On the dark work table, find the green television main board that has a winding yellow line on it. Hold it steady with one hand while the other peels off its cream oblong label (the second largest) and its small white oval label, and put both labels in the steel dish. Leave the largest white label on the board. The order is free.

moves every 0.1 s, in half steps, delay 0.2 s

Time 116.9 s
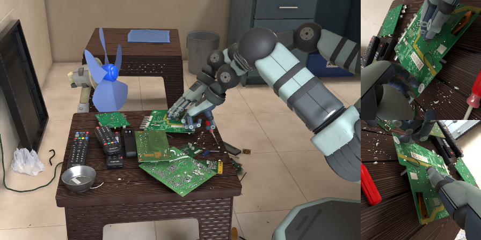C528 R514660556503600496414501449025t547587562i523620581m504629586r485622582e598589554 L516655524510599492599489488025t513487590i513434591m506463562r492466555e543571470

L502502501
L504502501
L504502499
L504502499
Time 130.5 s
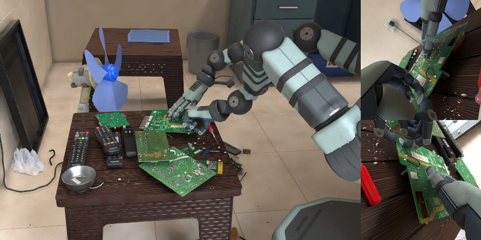C528 R513660556503600496414501449025t547587562i523620581m503629586r485622582e598589554 L510657526471595511585530456004t515472590i515448591m505464562r492466555e545567468

Rm500480517 Lt500503500i500498500
L498496501t499506500i499496500
L496492501
L497492497498488501500
L497496490498474501500t500501500i500499500
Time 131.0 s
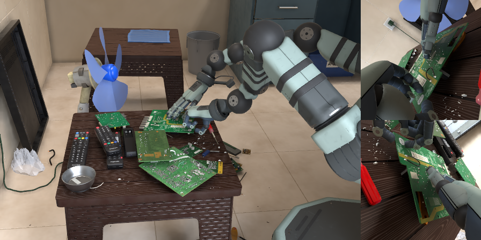C528 R513660556503600496414501449025t547587562i523620581m503629585r485622582e598589554 L510656526471595511585530456009t514476590i514445591m505464562r492466555e545566468

L501500487498468501500
L500502485498470501500
L499502490498482501500
hold
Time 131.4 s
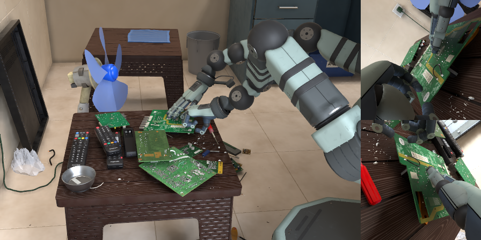C528 R513660556503600496414501449025t547587562i523620581m504629586r485622582e598589554 L509655523470595504591530473011t514477590i514444592m505464562r492466555e549568473

L500500500
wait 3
L498504501
Rm501480517 L497508503
L499510504
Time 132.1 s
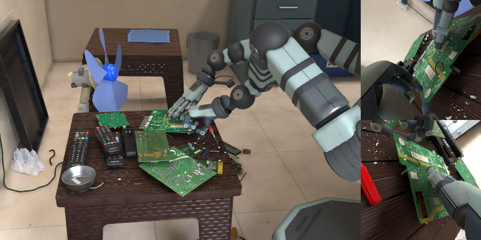C528 R513660556503600496414501449025t547587562i523620581m504629586r485622582e598589554 L509656523470595503592530476011t514477590i515444592m505464562r492466555e550569474

L501508502
hold
L502502499
L506502498
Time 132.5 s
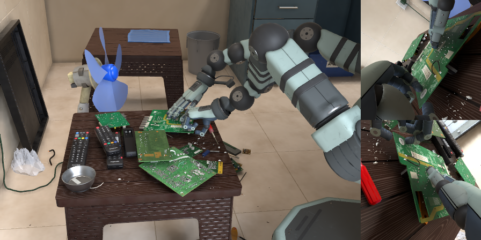C528 R513660556503600496414501449025t547587562i523620581m504629586r485622582e598589554 L509657524469595503592530476011t514477590i515444591m505464562r492466555e549570475

Rm500480516 L508502498
L510502497e496504501
L510500497
L510500497
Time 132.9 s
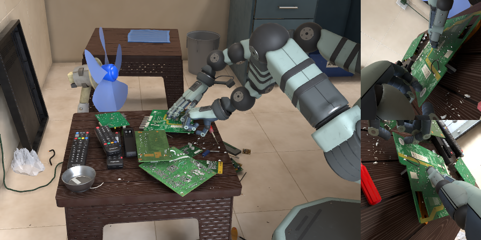C528 R513660556503600496414501449025t547587562i523620581m504629586r485622582e598589554 L510657523469595503592530476011t514477590i514443591m505464562r492466555e550570475

L510502497
L506502498
Li500501500
hold
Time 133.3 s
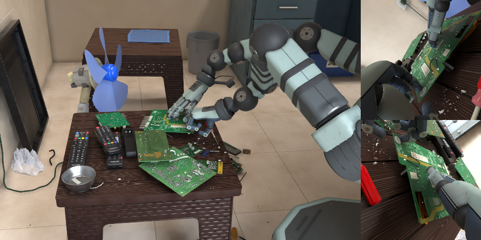C528 R513660556503600496414501449025t547587562i523620581m504629586r485622582e597589554 L512657523469595503592530476011t514477590i514443591m505464562r492466555e550570475

Li500502500
hold
L502502499
hold
L504502499
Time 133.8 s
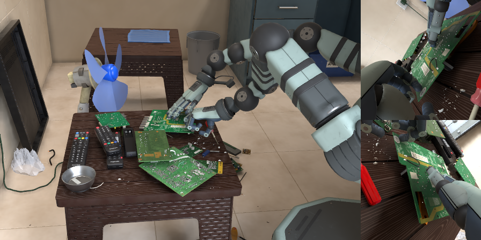C528 R513660556503600496414501449025t547587562i523620581m504629586r485622582e597589554 L512657523469595503592530476011t514477590i514444591m505464562r492466555e550570475

Rm500481516
hold
Li500502500
hold
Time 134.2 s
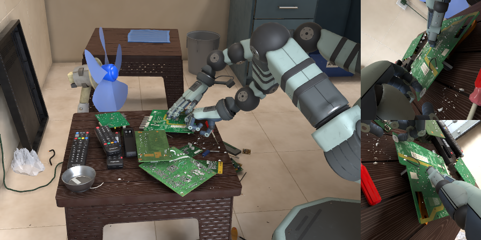C528 R513660556503600496414501449025t547587562i523620581m504629586r485622582e597589554 L513657523469595503592530476011t514477590i514444591m505464562r492466555e550570475

hold
L498502501
L496502499
L494500500
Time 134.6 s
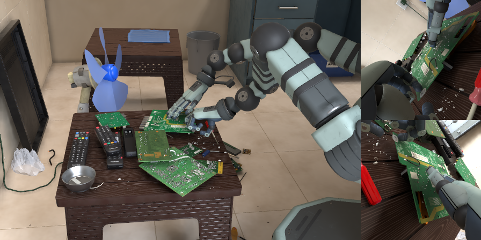C528 R514660556503600496414501449025t547587562i523620581m504629585r485622582e597589554 L513657523469595503592530476011t514477590i514444592m505464562r492466555e550570475

L492498500501500502500i500501501
L490498503503500510500
L491500505505500517500i500499500
L491504505506500521500
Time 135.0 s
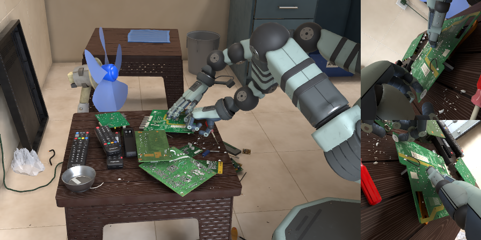C528 R513660556503600496414501449025t547587562i523620581m504629585r485622582e597589554 L512657523469595503592531475010t514477590i515445592m505464562r492466555e550570475

L492504502506502521500
Rm500480517 L496504501504502515500
hold
hold
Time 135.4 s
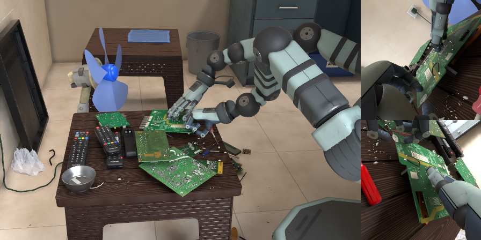C528 R513660556503600496414501449025t547587562i523620581m504629585r485622582e597589554 L510657524455589507586545476011t514477590i515445592m505464562r492466555e554574481

hold
L498500501
L496500499
L496500499
L496498499
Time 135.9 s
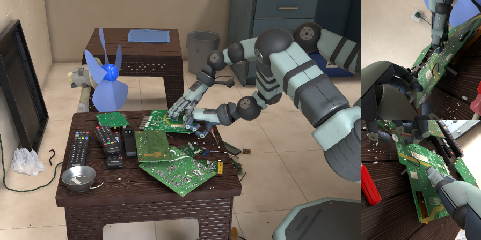C528 R513660556503600496414501449025t547587562i523620581m504629585r485622582e598589554 L509657524454588507585546476011t514477590i515444592m505464562r492466555e554574481

L498496501
L498496501
L500496500
L500494500
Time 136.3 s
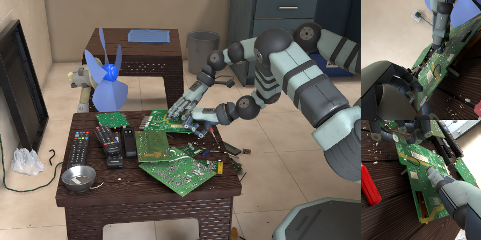C528 R513660556503600496414501449025t547587562i523620581m504629585r485622582e598589554 L509657524454588507585546476011t514477590i515444592m505464562r492466555e554574481

L500494500
L499496498
L499498498
hold
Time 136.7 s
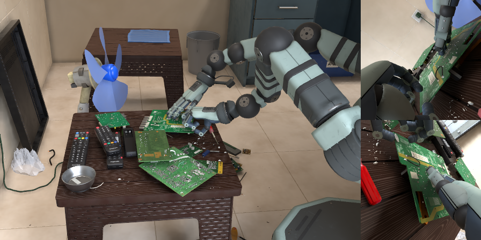C528 R514660556503600496414501449025t547587562i523620581m504629585r485622582e598589554 L509655525454588507585546476011t514477590i515444592m505464562r492466555e554573480

hold
L500500500499500496500t500498500i500502500
L502502499498500494500t500495500i500504500
Rm500479517 L502502499498500492500
